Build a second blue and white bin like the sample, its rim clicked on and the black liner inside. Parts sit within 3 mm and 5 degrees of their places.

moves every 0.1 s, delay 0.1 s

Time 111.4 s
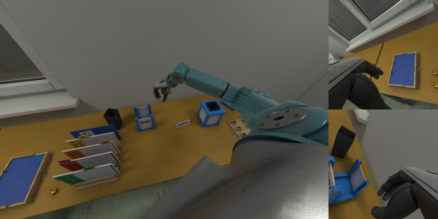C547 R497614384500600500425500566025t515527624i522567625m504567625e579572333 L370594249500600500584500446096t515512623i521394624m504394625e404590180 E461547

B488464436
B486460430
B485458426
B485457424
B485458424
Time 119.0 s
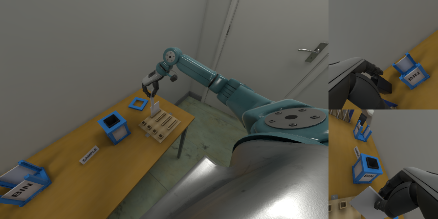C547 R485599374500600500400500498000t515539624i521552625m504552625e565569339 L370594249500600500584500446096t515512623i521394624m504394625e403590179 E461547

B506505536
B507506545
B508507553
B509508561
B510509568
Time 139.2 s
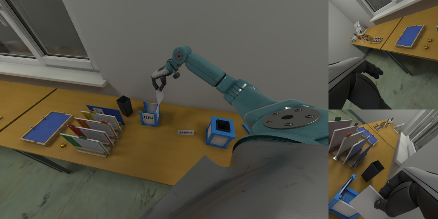C547 R495600387500600500405500532000t516540624i521552625m504552625e572568337 L370594249500600500584500446096t515512623i521394624m504394625e404590179 E461547

B502499545
B502499538
B501499531
B500499523
B500500515
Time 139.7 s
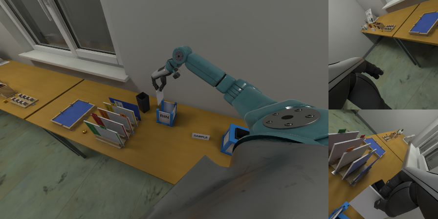C547 R495599387500600500405500532000t516540624i521552625m504552625e572568337 L370594249500600500584500446096t515512623i521394624m504394625e404590180 E461547

hold
hold
Rt505540476m501483490
hold
hold
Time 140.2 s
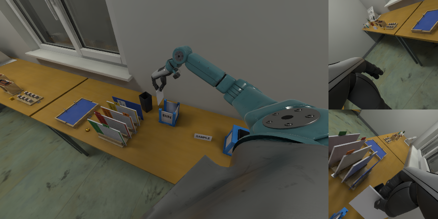C547 R495599387500600500405500532000t516540624i521552625m504552625e572568337 L370594249500600500584500446096t515512623i521394624m504394625e403590180 E461547

hold
R503501502501499502500
R507503503501499503500
R511511504501498504500
R511517505502498505500
R507518503501499504500
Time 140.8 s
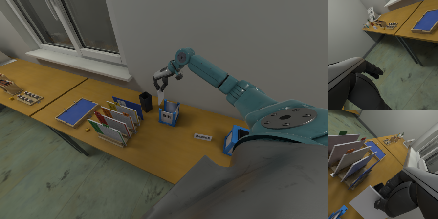C547 R498603389495600502405495530000t516540624i521552625m504552625e576570335 L370594249500600500584500446096t515512623i521394624m504394625e403590180 E461547

R503514501
R500507500
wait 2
R500500500
hold
R500502500
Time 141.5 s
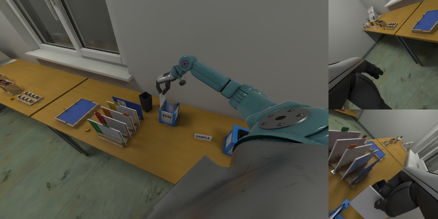C547 R499607389492600502405492530000t516540624i521552625m504552625e577571334 L370594249500600500584500446096t515512623i521394624m504394625e403590180 E461547

R500503500500499500500
R500505500
R500505500
R500505500
R500504500
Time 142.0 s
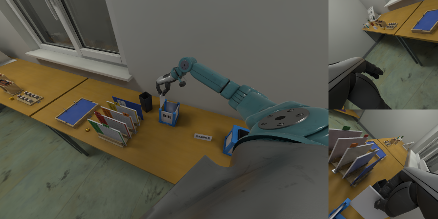C547 R499610389492600502405492529000t516540624i521552625m504552625e576572334 L370594249500600500584500446096t515512623i521394624m504394625e403590180 E461547

hold
hold
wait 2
R501500500
hold
R501499500
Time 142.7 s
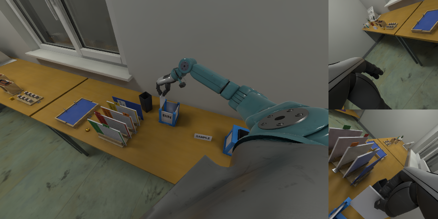C547 R499610389492600502405492529000t516540624i521552625m504552625e577572334 L370594249500600500584500446096t515512623i521394624m504394625e403590180 E461547

hold
hold
hold
R500504500
R500509500
R500516500
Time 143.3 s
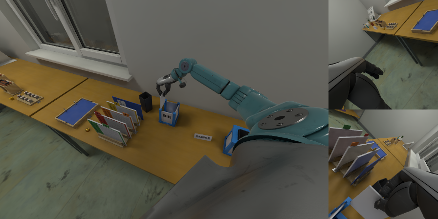C547 R499612389492600502405492529000t516540624i521552625m504552625e577573333 L370594249500600500584500446096t515512623i521394624m504394625e403590180 E461547

R500520500
R500525500
R499528500
R500530500
R500529500501500500500
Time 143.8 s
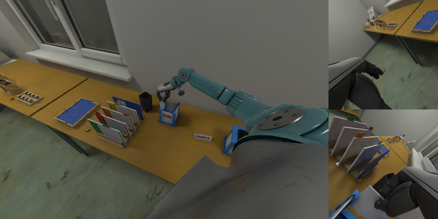C547 R499625389492600502405492529000t516540624i521552625m504552625e574578331 L370594249500600500584500446096t515512623i521394624m504394625e403590180 E461547

R500527500
R500523500
R500516500
R500510500
R500505500t504539476m501483489
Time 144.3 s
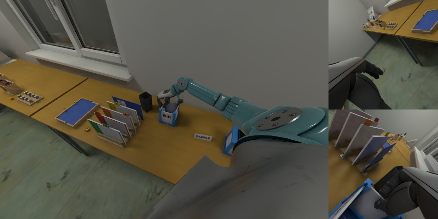C547 R499636389492600503405492529000t516540624i521552625m504552625e572582329 L370594249500600500584500446096t515512623i521394624m504394625e403590180 E461547

R500502500
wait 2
Rt502522491i499486493m500491495
Rt500501500i500499500m499500500
Rt500499500i500501500m500501500
Rt500499500i500501500m500501500
